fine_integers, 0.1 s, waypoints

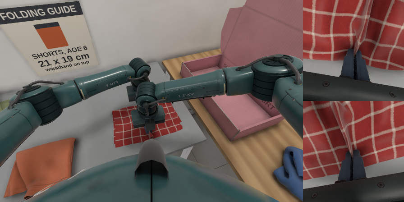R 393 11 794, 1 -1 -100, 22 -98 1, 2. L 513 40 794, 1 -1 -100, -24 97 -1, 3. Base. Head 0 50. Camera 105 0 1313, 64 0 -76, 0 -100 0
39265,1123,79367,31140,3456,150,227,51251,4005,79357,-3733,31141,-95,283,0,0,0,2,8710

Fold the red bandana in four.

39229,973,78971,31056,3524,83,0,51254,4065,78963,-3531,31184,-53,234,0,16,-8,38,8707
